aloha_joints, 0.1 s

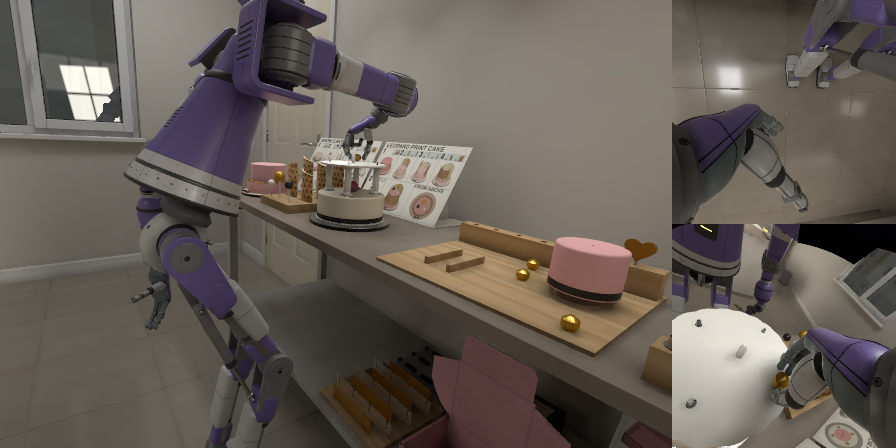R joints 105 1 -78 55 115 -91 -84, 472 98 1016, -1 1 -100, -75 66 1, 30, tips 15 24 124, 24 70 125, 6 69 125, -10 40 66. L joints -20 18 -3 50 65 -43 -15, -192 225 534, -69 -60 -40, -40 -14 90, 96, tips 15 12 123, 21 -106 124, 4 -106 125, -13 -107 122. Torso joints 461. Base. Camera -303 -889 1079, 56 79 -24, 82 -57 6
[-0.349, 0.308, -0.047, 0.880, 1.139, -0.747, -0.256, 1.00, 0.015, 0.012, 0.123, 0.021, -0.106, 0.124, 0.004, -0.106, 0.125, -0.013, -0.107, 0.122, 1.826, 0.025, -1.369, 0.968, 2.002, -1.596, -1.468, 0.31, 0.015, 0.024, 0.124, 0.024, 0.070, 0.125, 0.006, 0.069, 0.125, -0.010, 0.040, 0.066, 0.461, 0.000, 0.000, 0.000]

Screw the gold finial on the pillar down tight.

[-0.349, 0.308, -0.047, 0.880, 1.139, -0.747, -0.255, 1.00, 0.015, 0.012, 0.123, 0.021, -0.106, 0.124, 0.004, -0.106, 0.125, -0.013, -0.107, 0.122, 1.828, 0.024, -1.371, 0.968, 1.999, -1.594, -1.464, 0.27, 0.015, 0.027, 0.124, 0.024, 0.067, 0.125, 0.006, 0.066, 0.125, -0.010, 0.040, 0.066, 0.461, 0.000, 0.000, 0.000]
